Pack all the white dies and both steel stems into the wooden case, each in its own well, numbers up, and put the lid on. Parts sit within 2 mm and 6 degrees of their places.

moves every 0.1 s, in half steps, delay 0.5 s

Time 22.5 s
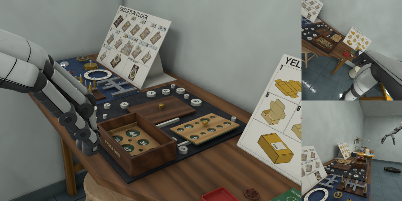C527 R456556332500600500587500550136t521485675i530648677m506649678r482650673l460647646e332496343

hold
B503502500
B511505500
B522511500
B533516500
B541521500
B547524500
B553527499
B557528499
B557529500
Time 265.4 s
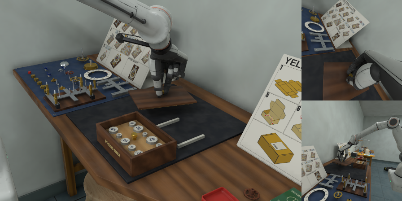C527 R507610496500600501538499593007t522553677i533580678m509582679r486560580l469560572e415506418

R483490455498530500500
R484492453498530500500
R486494454498528500500
R486496454498530500500
R484498453498530500500
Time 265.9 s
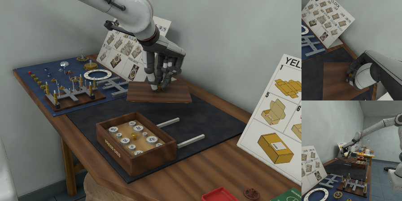C527 R504602486500600503563498578007t522553677i533580678m509582679r485561579l469560572e402500411

R484498453498530500500
R484500451498530500500
R484500453496530499500
R486500454496530499500t499513496
R486500452498530500500
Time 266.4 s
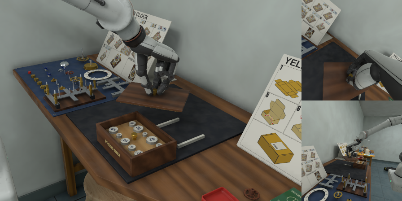C527 R500601474501600503582498557007t522553677i533580678m509582679r485561579l469560572e391497405

R485500449498530500500
R485500448496530499500
R483502447496530499500
R483504445498530502500
R485508448498528502500
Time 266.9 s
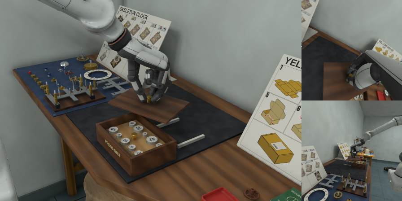C527 R496601462502600503595497531007t522553677i533580678m509582679r485561579l469560572e381496400

R486512454496524499500
R489514465496520499500
R495514478498514502500
R498512491498506502500
hold
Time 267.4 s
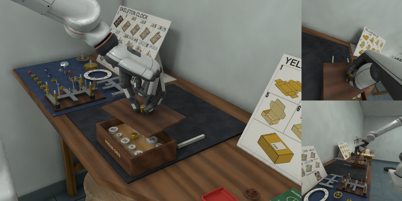C527 R491602448503600502600497502007t521553677i533580678m509582679r485561579l469560572e374496396

hold
hold
hold
hold
hold
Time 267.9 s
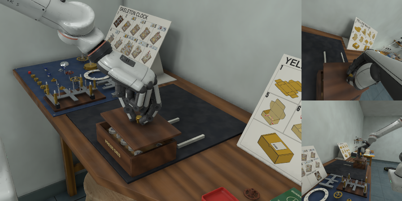C527 R489606440503600501599497487007t521553677i533580678m509582679r485561579l469560572e372496395

hold
R500500498
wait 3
R491502502502498498500
R485506505507496495500
R483508504507496495500
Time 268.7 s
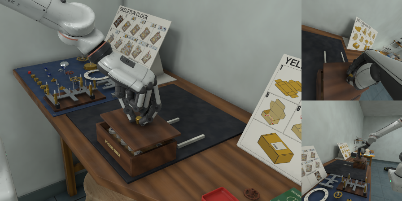C527 R489606440503600500599497487007t521553677i533580678m509582679r485561579l469560572e373496396

R485506503507496495500
R491506504
R498508500
R501506496
R500504492
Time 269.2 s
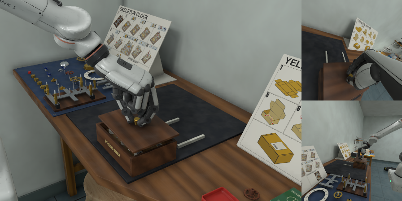C527 R487607441505600503599495488007t521553677i533580678m509582679r485561579l469560572e371497395

R496500489
R496500489
hold
R499500496t499512496i499495498m499491496
R500502498496500501500
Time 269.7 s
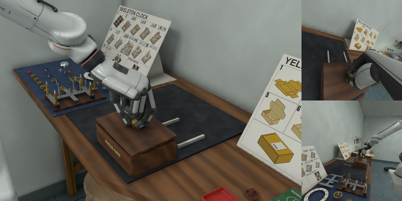C527 R486610441507600506599494490007t521553677i533579678m509582679r485561579l469560572e369497394

R502506500491500502500
R501508504491500504500
R501508504493500505500
R500506502
R500502500498500500500
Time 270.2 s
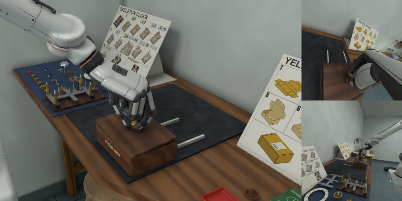C527 R486610440507600506599494490007t521553676i534580678m509582679r485561579l469560572e368497394

hold
hold
hold
R498502498t499506498i500498499m500496498
Rt499500500i500499500m500499500
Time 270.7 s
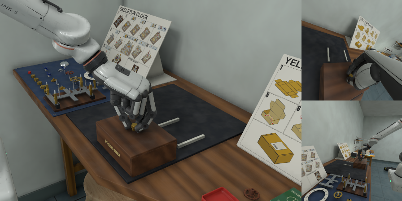C527 R486612441504600500599496490006t521553676i533579678m508582679r485561579l469560572e373496396

Rt500499500i500501500m500501500
Rt500498500i500502500m500501500
Rt500497500i500503500m500502500
Rt500496500i500503500m500503500
Rt500490500i500508500m500508499r500500504l501498504
Rt500489500m500505499r500498505l500498504
Rt500489500r500497510l501497508
Rt500492501l500499505
Rm501500500r500500505l500501504
Rr500500503l501500502
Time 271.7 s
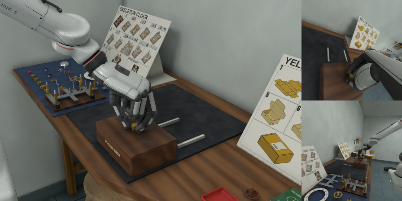C527 R486612441504600499599496490012t521551676i534583678m508585679r485561579l469560572e373496396

R498500500t500497502r500500503l501500502
hold
R498492500t501489501i500508500m500507500r500499502l500499502
R498476500t501482500i500513500m500513500
R500452498t500485499i500516500m500515500r500500501l501499501
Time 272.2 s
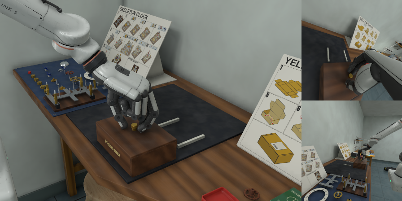C527 R486612441504600499599496490028t521541676i534590678m509590678r486558590l468557581e373496396

R500430498t500494499l501500501
R497416497502500502500l501500501
R489412495501500506500t500502500
R481426492501500506500
R474452488501498506500
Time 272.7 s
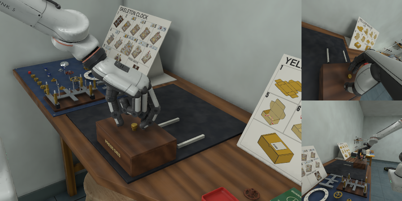C527 R486608441504600499599496490051t522527677i534600678m509600678r486557594l469556584e371497395

R474474488
R482484490502500502500
R489492493
R497498497500500502500
hold
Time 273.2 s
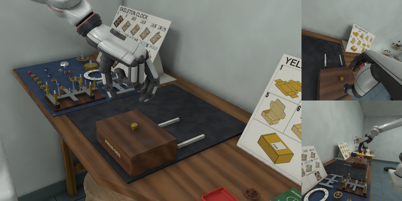C527 R483588440502600500600498490060t522525677i534607678m509607678r486557594l470556584e361498389

hold
hold
hold
hold
hold
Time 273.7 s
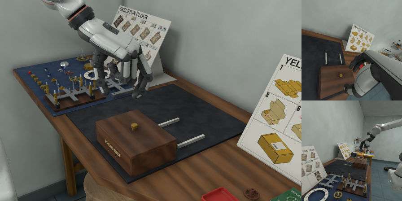C527 R479585438500600501600500491060t522526677i534607678m509607678r486557594l470556584e356500387

hold
hold
hold
hold
hold
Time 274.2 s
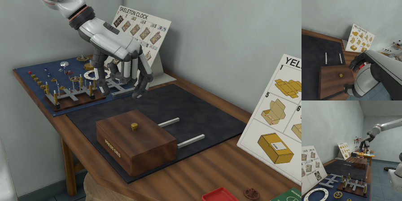C527 R479585438500600501600500491060t522526677i534607678m509607678r486557594l470556584e357500387

hold
hold
hold
hold
hold
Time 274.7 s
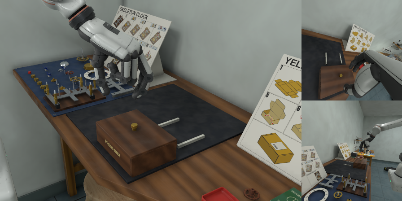C527 R479585438500600501600500491060t522526677i534607678m509607678r486557594l470556584e357500387

done
